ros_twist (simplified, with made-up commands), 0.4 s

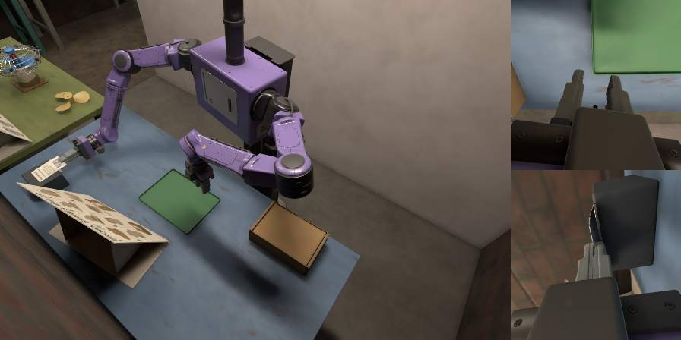R 664 -408 81, 99 14 0, 0 0 -100, 0. L 340 150 172, 0 0 -100, 0 -100 0, 30. Base. Camera 636 726 1017, -44 -46 -77, -74 67 2

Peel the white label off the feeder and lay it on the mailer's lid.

right_twist: {linear: {x: -0.110, y: -0.016, z: 0.122}, angular: {x: 0.00, y: 0.00, z: 0.00}}
right_gripper: {position: 0.000}
left_twist: {linear: {x: 0.000, y: 0.000, z: 0.000}, angular: {x: 0.00, y: 0.00, z: 0.00}}
left_gripper: {position: 0.030}
cmd_vel: {linear: {x: 0.000, y: 0.000}, angular: {z: 0.000}}
